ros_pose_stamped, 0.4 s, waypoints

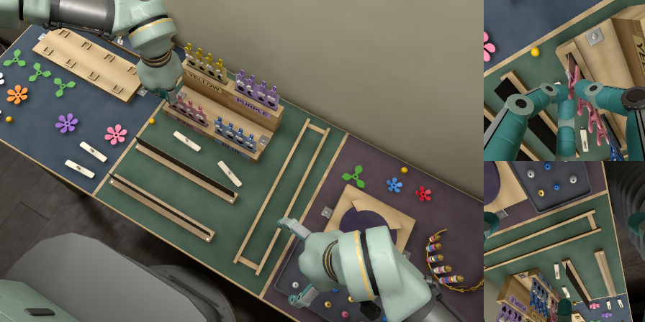R 365 -218 199, 6 17 -98, -62 78 9, 135, tips 0 -76 146, 65 37 147, -65 38 146. L 542 221 119, 0 3 -100, 100 2 0, 4, tips 0 20 145, 4 0 146, -5 -1 145. Base. Camera 224 -139 897, 32 16 -93, 51 -86 3
right_pose: {position: {x: 0.3654, y: -0.2182, z: 0.1991}, orientation: {x: -0.326, y: 0.941, z: 0.069, w: 0.057}}
right_gripper: {position: 0.1349}
right_thumb: {thumb_x: 0.0000, thumb_y: -0.0759, thumb_z: 0.1465}
right_index: {index_x: 0.0649, index_y: 0.0372, index_z: 0.1470}
right_middle: {middle_x: -0.0654, middle_y: 0.0381, middle_z: 0.1463}
left_pose: {position: {x: 0.5418, y: 0.2205, z: 0.1192}, orientation: {x: -0.700, y: -0.714, z: -0.009, w: 0.010}}
left_gripper: {position: 0.0038}
left_thumb: {thumb_x: 0.0000, thumb_y: 0.0201, thumb_z: 0.1447}
left_index: {index_x: 0.0041, index_y: -0.0001, index_z: 0.1459}
left_middle: {middle_x: -0.0055, middle_y: -0.0005, middle_z: 0.1453}
base: {forward: 0.0000, left: 0.0000, turn_left: 0.000}

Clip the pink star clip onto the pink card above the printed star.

right_pose: {position: {x: 0.3655, y: -0.2182, z: 0.1990}, orientation: {x: -0.326, y: 0.941, z: 0.069, w: 0.057}}
right_gripper: {position: 0.1354}
right_thumb: {thumb_x: 0.0000, thumb_y: -0.0763, thumb_z: 0.1464}
right_index: {index_x: 0.0652, index_y: 0.0373, index_z: 0.1469}
right_middle: {middle_x: -0.0656, middle_y: 0.0381, middle_z: 0.1464}
left_pose: {position: {x: 0.5452, y: 0.2207, z: 0.1199}, orientation: {x: -0.700, y: -0.714, z: -0.009, w: 0.010}}
left_gripper: {position: 0.0000}
left_thumb: {thumb_x: 0.0000, thumb_y: 0.0203, thumb_z: 0.1448}
left_index: {index_x: 0.0041, index_y: -0.0003, index_z: 0.1460}
left_middle: {middle_x: -0.0055, middle_y: -0.0007, middle_z: 0.1454}
base: {forward: 0.0002, left: 0.0000, turn_left: 0.000}
